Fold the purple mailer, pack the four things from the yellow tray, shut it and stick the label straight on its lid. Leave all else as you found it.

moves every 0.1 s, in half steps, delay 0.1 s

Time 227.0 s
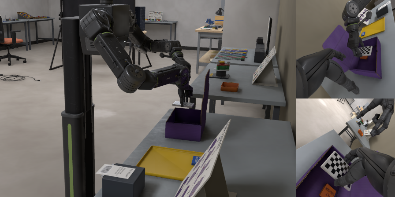C515 R548622686513599497528499596053t513501605i519567605m505567605r492535547l481535542e486575612 L548597721508598484452518586081t513511603i520411604m505411605r492466555l482467550e492563810

R502626496498496499500t499517500i500492500r500501500
R500612496
R498590495
R496560495
R496532495
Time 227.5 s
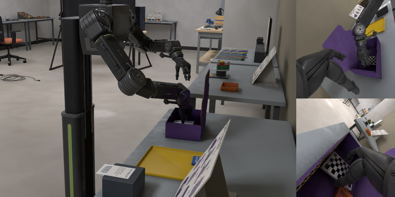C515 R549646686513599497523500597053t512501605i520567606m506567605r492536547l482535542e485580621 L548597721508598484452518586081t513511603i520411604m505411605r492466555l482467550e492563810

hold
hold
Rt502517500m499492499
hold
hold
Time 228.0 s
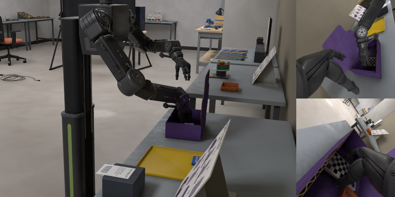C515 R549650687514599497523500597053t511501605i520566606m505567605r492536547l482535542e485581623 L547597721509598484452518586081t513511603i520411604m505411605r492466555l482467550e492563810

hold
Rt503517500
L497498496
hold
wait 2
R498498499500500500500
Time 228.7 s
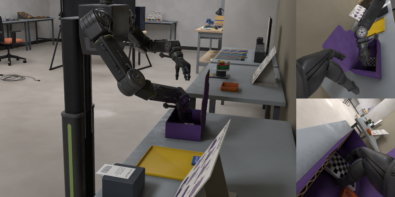C515 R549650686514599497523500597053t512501605i520566606m505567605r492536547l482535542e485581623 L547597721508598484452518586081t513511603i520411604m505411605r492466555l482467550e492563810

Rt504517500
hold
L498498499
hold
R498498499
R498498499
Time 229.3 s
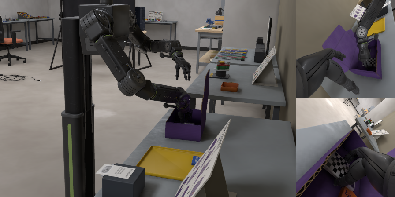C515 R549650687513599497523500597053t514501605i520567606m505567605r492536547l482535542e485581623 L548597721508598484452518586081t513511603i520411604m505411605r492466555l482467550e492563810

Rt500517500
hold
Rt500513501i499494499m500494499
Rt500504501i500498500m500498500
Rt500499500i500501500m500501500
Rt500499500
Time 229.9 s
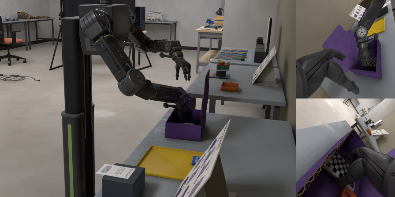C515 R550649687513599497523500597054t514500605i520567606m505567605r492536547l482535542e485581623 L548597721508598484452518586081t513511603i520411604m505411605r492466555l482467550e492563810

Rt500499500i500502500m500502500
Rt500498500i500503500m500502500
Rt500495500i500507500m500507500r500499501l500500501
Rt499496500i500510500m500510500r500500503l501498502
Rt499499500r500498505l500499503
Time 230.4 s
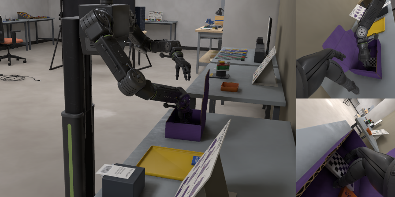C515 R550649687513599497523500597065t514495605i520573606m505572606r492536548l481535543e485581623 L548597721508598484452518586081t513511603i520411604m505411605r492466555l482467550e492563810

Rt499503500r500499503l501498505
Rt499504500r500498503
Rt499504500r500499503l500500503
Rl500500502
hold
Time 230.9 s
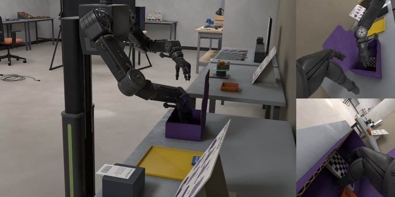C515 R550649687513599497523500597068t513499605i520579606m505579605r492534553l482533548e485581623 L548597721508598484452518586081t513511603i520411604m505411605r492466555l482467550e492563810

R496494498r500500502
R496468498l500500501
R496438495
R496404495
R493382496500502500500
R492372498502508501500
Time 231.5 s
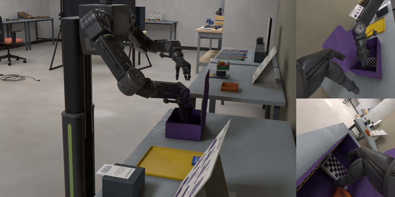C515 R549641686514599497523500597067t512500605i520579606m505579605r492534556l482533550e485579619 L548597721508598484452518586081t513511603i520411604m505411605r492466555l482467550e492563810

R489372494504516500500
R487386486509526500500
R485400473512534500500
R479416456513542501500
R473428442516544500500
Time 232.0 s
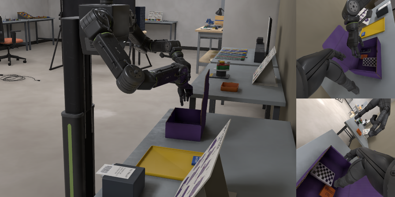C515 R547616685514599499535496593067t512500605i520579606m505579605r492534556l482533550e483574609 L548597721508598484452518586081t513511603i520411604m505411605r492466555l482467550e492563810

R465438423516546500500
R457446408516544500500
R451456395514544499500
R446466386513542501500
R443474380513538501500
